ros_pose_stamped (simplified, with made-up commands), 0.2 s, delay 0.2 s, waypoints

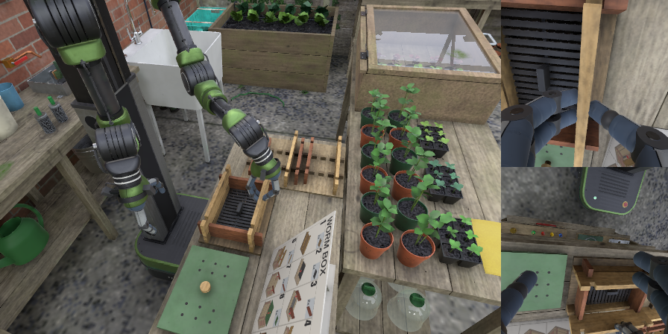R 289 -423 215, 3 28 -96, -26 93 26, 100, tips 0 -59 146, 12 58 147, -12 58 147. L 543 -237 117, -10 -15 -98, 100 -2 -10, 7, tips 0 11 144, 12 -13 146, -12 -13 146. Base. Camera 697 -822 864, -21 67 -71, 97 26 -4
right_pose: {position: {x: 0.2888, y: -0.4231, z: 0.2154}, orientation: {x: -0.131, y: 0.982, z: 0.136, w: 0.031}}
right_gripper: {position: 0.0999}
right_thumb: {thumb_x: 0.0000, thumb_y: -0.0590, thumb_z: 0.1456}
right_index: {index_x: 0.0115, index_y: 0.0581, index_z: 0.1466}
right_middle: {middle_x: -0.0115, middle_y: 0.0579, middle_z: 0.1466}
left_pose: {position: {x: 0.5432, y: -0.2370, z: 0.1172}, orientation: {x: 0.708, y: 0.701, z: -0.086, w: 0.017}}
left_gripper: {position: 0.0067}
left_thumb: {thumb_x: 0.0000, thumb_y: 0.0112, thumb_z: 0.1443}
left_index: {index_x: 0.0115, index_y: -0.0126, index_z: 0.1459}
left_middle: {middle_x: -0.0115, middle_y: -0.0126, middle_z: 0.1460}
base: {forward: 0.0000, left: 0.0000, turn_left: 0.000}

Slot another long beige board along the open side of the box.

right_pose: {position: {x: 0.2888, y: -0.4229, z: 0.2155}, orientation: {x: -0.131, y: 0.982, z: 0.136, w: 0.031}}
right_gripper: {position: 0.1002}
right_thumb: {thumb_x: 0.0000, thumb_y: -0.0593, thumb_z: 0.1456}
right_index: {index_x: 0.0115, index_y: 0.0584, index_z: 0.1464}
right_middle: {middle_x: -0.0115, middle_y: 0.0583, middle_z: 0.1466}
left_pose: {position: {x: 0.5432, y: -0.2370, z: 0.1092}, orientation: {x: 0.708, y: 0.701, z: -0.087, w: 0.019}}
left_gripper: {position: 0.0000}
left_thumb: {thumb_x: 0.0000, thumb_y: -0.0022, thumb_z: 0.1376}
left_index: {index_x: 0.0115, index_y: -0.0015, index_z: 0.1417}
left_middle: {middle_x: -0.0115, middle_y: -0.0014, middle_z: 0.1416}
base: {forward: -0.0002, left: -0.0008, turn_left: 0.000}
